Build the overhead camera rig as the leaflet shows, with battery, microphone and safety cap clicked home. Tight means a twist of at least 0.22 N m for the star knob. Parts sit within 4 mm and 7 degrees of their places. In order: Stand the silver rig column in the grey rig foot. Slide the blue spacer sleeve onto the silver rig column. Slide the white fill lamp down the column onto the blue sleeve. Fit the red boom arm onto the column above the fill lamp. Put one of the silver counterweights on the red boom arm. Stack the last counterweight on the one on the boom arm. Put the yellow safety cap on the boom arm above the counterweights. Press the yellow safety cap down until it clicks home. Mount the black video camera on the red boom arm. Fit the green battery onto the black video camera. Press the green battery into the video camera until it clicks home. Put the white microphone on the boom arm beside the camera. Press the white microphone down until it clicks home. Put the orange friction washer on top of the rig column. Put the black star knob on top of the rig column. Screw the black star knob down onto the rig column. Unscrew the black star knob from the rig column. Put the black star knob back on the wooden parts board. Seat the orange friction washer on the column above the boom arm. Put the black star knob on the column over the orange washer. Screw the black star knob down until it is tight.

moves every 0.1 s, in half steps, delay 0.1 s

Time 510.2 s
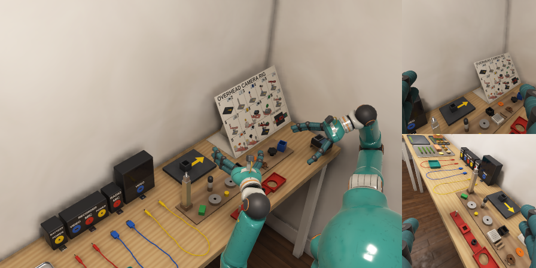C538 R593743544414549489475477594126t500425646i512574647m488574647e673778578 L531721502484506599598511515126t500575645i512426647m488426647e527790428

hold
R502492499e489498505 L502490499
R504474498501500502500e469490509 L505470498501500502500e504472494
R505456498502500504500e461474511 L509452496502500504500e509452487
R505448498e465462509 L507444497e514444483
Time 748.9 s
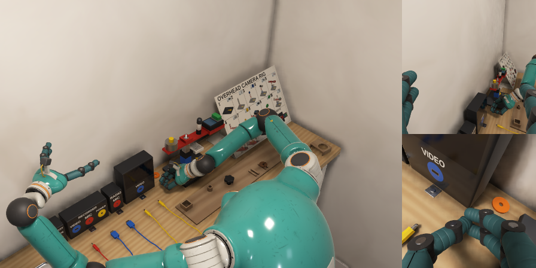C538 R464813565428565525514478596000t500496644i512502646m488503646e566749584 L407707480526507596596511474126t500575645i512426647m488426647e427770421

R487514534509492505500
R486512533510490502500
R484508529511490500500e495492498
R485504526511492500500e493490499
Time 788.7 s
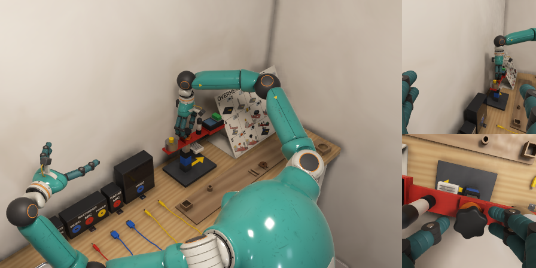C538 R487767591499600499459499409049t500466645i512533646m488533646e560704574 L408707480526506596596511474126t500575645i512426647m488426647e427770421

R498500501500384500500
R497500499500384500500
R499500498500384500500
R499500498500386500500e502508504
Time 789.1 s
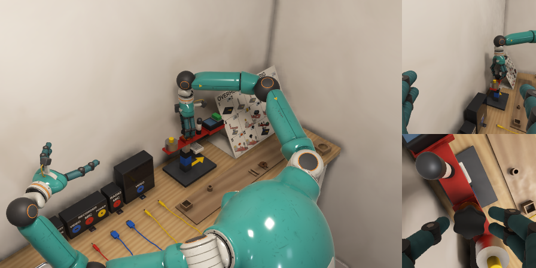C538 R486767591499600499544500410049t500466645i512533646m488533646e560708576 L407707480526507596596511474126t500575645i512426647m488426647e427770421

R499500498500386500500
R499500498500384500500
R499500498500384500500
R499500498500384500500
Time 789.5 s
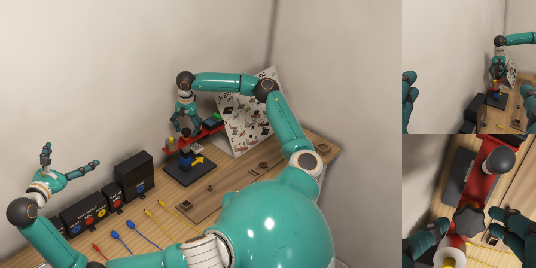C538 R486767590499600499597501475049t500466645i512533646m488533646e560711577 L407707480526507596596511474126t500575645i512426647m488426647e427770421

R499500498500386500500
R499500498500386500500e499506503
R500500500497384499500
R502500499497384499500
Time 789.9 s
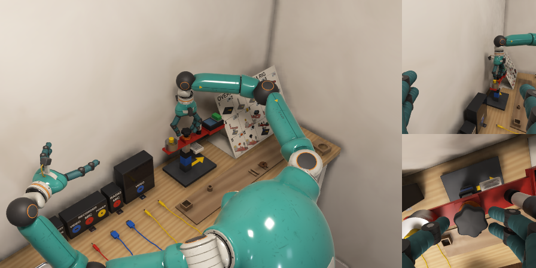C538 R486767590499600500582501558049t500466645i512533646m488533646e560713578 L407707480526507596596511474126t500575645i512426647m488426647e427770421

R502502499500384500500
R502500499501384502500
R502500499500386500500
R502500499500386500500e501504502
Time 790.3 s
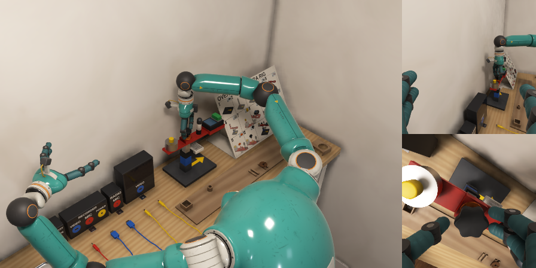C538 R486767590499600500508501600049t500466645i512533646m488533646e560716579 L407707480526507596596511474126t500575645i512426647m488426647e427770421

R500500500498386501500t500502500i500499500m500499500
R501500502500418500500t500505500i500495500m500495500
R501502502500462500500
Rt500505500i500495500m500495500
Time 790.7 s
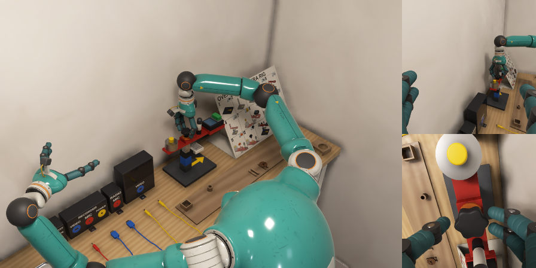C538 R487767590499600499437500578046t500468645i512531646m488532646e561717580 L407707480526507596596511474126t500575645i512426647m488426647e427770421

Rt500505500i500495500m500495500
Rt500505500i500495500m500495500
Rt500505500i500495500m500500501
Rt500501500i500499500m500499500
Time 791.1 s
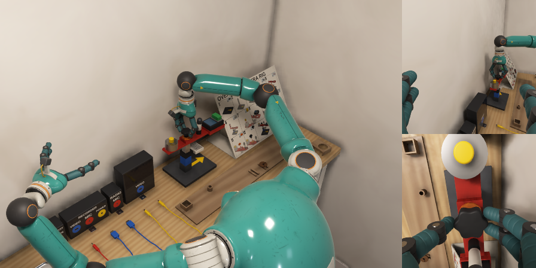C538 R487767590499600499433500574035t500474646i512526647m488526647e561718580 L407707480526507596596511474126t500575645i512426647m488426647e427770421

R499500498499534498500t500512496i500491497m500490497
R499500498499580498500t500521491i500484494m500482494
R499500498502608499500i500484495
R500500500502616499500t500520493i500484496m500482495e500484496
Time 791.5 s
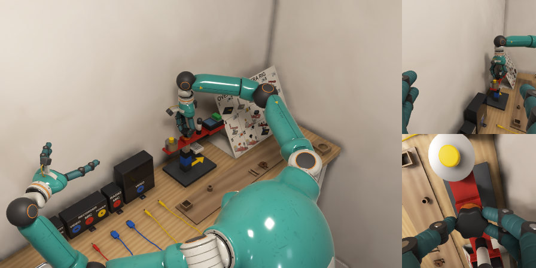C538 R487767590499600499457501590031t500477645i512524646m488525646e560717579 L407707480526507596596511474126t500575645i512426647m488426647e427770421

R500498500500616500500t500519493i500484495
R499498503500616500500t500520493i500483495
R501500502501616502500t500522491i500482494m500481494
R500500500503616501500t500520493i500484495m500483495
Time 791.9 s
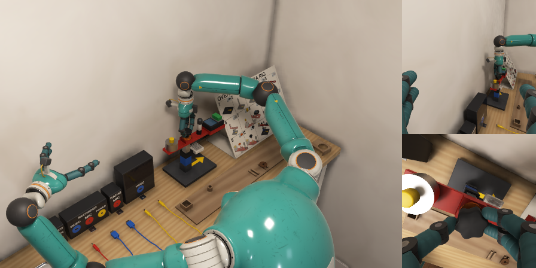C538 R486767590499600499541501591030t500477645i512524646m488525647e560715579 L407707480526507596596511474126t500575645i512426647m488426647e427770421

R500500500502614499500
R499500503499614498500e497484493
R499500503500616500500
R500498500502616499500
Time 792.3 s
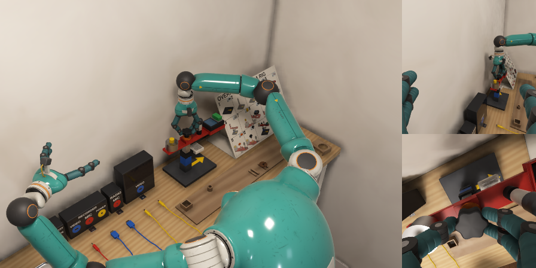C538 R486767590499600499596501528030t500477645i512524646m488525647e560712578 L407707480526507596596511474126t500575645i512426647m488426647e426770421

R502498499502616499500
R501500502502616499500
R501500502500616500500
R502498499500616500500e498480490
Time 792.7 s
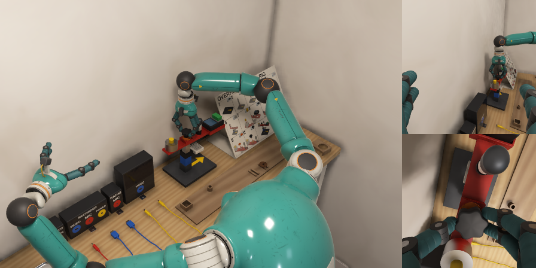C538 R486767591499600500583501445030t500477645i512524646m488525647e560710577 L407707480526507596596511474126t500575645i512426647m488426647e426770421

R502498499499616498500
R502500499500614500500
R502500499502616499500
R502498499502616499500
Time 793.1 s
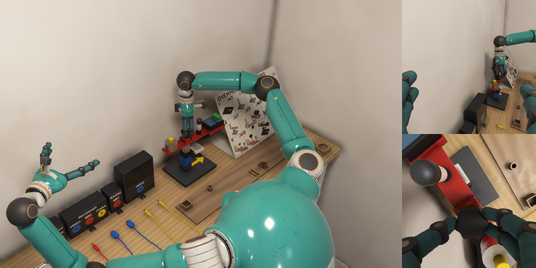C538 R486767591499600499522499403030t500477645i512523646m488525647e560706575 L407707480526506596596511474126t500575645i512426647m488426647e427770421

R502498499500616500500
R502498499500616500500
R502498499500616500500e495480489
R502498499501614497500t500518493i500486495m500484495
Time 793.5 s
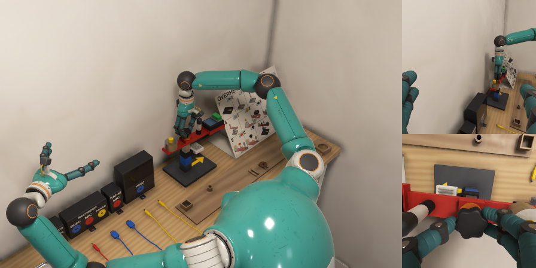C538 R487767590499600499432498427030t500477645i512523646m488525646e560704574 L407707480526507596596511474126t500575645i512426647m488426647e427770421

R500498500501582497500t500508497i500494498m500493498
R500498500500538500500t500499500i500501500m500501500
Rt500499500i500502500m500502500
R503500501500502500500t500498500i500503500m500503500
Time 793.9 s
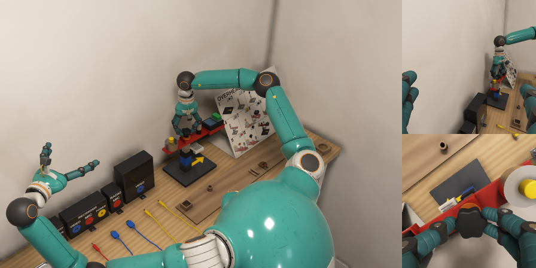C538 R487767590499600499403499478032t500475645i512524646m488525646e559701572 L407707480526506596596511474126t500575645i512426647m488426647e427770421

Rt500497500i500504500m500504500
Rt500492500i500507500m500507500
R500500500m500505500
Rm500502500
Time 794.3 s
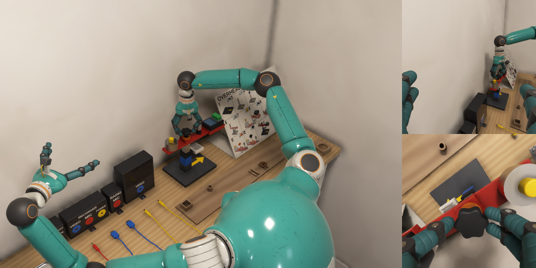C538 R487767590499600499402499479039t500473645i512528646m488529647e559701572 L407707480526507596596511474126t500575645i512426647m488426647e427770421

hold
R500500500500478500500
R498502501500430500500
R498502501500396500500
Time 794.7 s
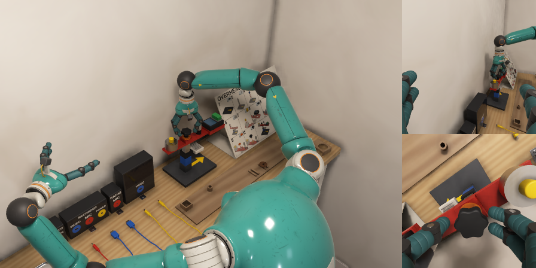C538 R487767590499600499404499472049t500467645i512533646m488533647e559701572 L407707480526507596596511474126t500575645i512426647m488426647e427770421

R498500501500384500500
R500500500500382500500
R498500501498382501500
R498500501498382501500e500510504
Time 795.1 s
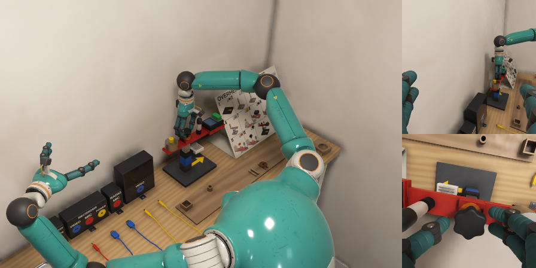C538 R487767590499600500446499416049t500467645i512533646m488533647e560705575 L407707480526507596596511474126t500575645i512426647m488426647e427770421

R498500501500382500500
R497500499500382500500
R499502498500382500500
R499500498500382500500
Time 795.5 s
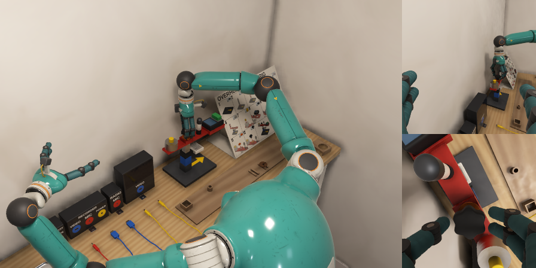C538 R486767591499600499541500409049t500467645i512533646m488533647e560708576 L407707480526507596596511474126t500575645i512426647m488426647e427770421

R499500498500382500500
R499500498500382500500
R499500498500382500500
R499500498500382500500e499506503
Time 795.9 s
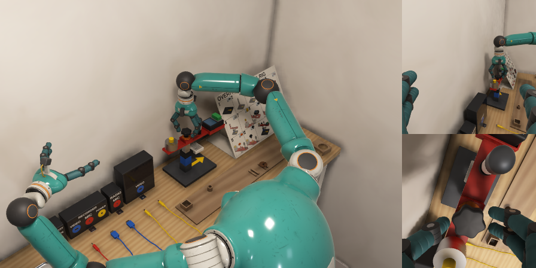C538 R486767590499600499593501464049t500467645i512533646m488533647e560711577 L407707480526507596596511474126t500575645i512426647m488426647e427770421

R499500498498382501500
R499498498498382501500
R502500499500382500500
R502500499500382500500
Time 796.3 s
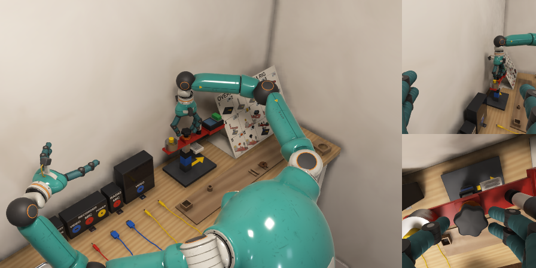C538 R486767590499600499581502559049t500467645i512533646m488533647e560714578 L407707480526507596596511474126t500575645i512426647m488426647e427770421

R502500499500382500500
R502500499500384500500e499504503
R502500499500382500500
R500500500500382500500
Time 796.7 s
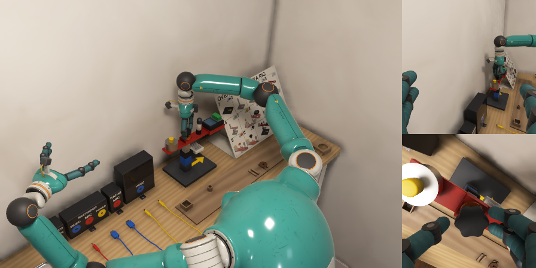C538 R486767590499600499505501600049t500467645i512533646m488533647e560716579 L407707480526507596596511474126t500575645i512426647m488426647e427770421

R501500502500382500500
R501500502500404500500t500505500i500495500m500495500
R500500500499448498500
Rt500505500i500495500m500495500
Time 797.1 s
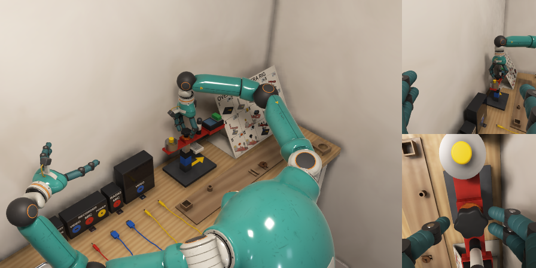C538 R487767590499600500430499572047t500468646i512532646m488532647e561718580 L407707480526507596596511474126t500575645i512426647m488426647e427770421

R500500500500498500500t500505500i500495500m500495500
R500500500t500505500i500495500m500495500
Rt500505500i500495500m500495500
Rt500502500i500495500m500501500
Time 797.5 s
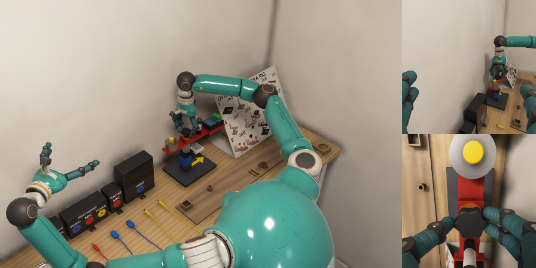C538 R487767590499600500425500566035t500474646i512526646m488526647e560718580 L407707480526507596596511474126t500575645i512426647m488426647e427770421

R500500500500522500500t500509497i500494498m500492498
R500500500500566500500t500520492i500485495m500483495
R500500500500602500500t500524490i500483494m500480493e500486496
R500500500500614500500t500520492i500485495m500483494
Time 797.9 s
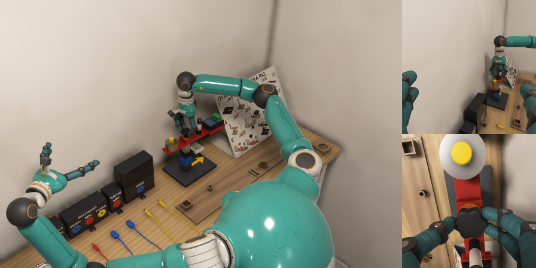C538 R487767590499600499442500581031t500476645i512523646m488525647e560718580 L407707480526507596596511474126t500575645i512426647m488426647e427770421

R500500500500618500500t500521492i500483495m500481494
R500500500500618500500t500524490i500481494m500479493
R500500500502616499500t500526489i500480493m500478492
R500500500502616499500
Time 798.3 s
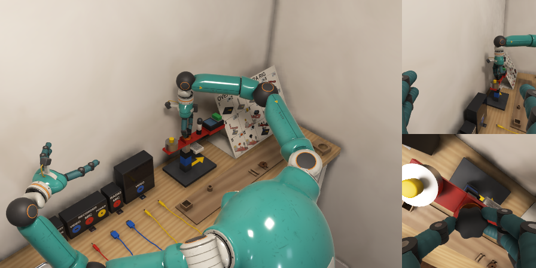C538 R486767590499600499525501597030t500477645i512523646m488525646e560716579 L407707480526507596596511474126t500575645i512426647m488426647e427770421

R500500500500616500500t500527488i500479492m500477492e500484496
R501498502500616500500
R499498503502616499500
R498498501502618499500
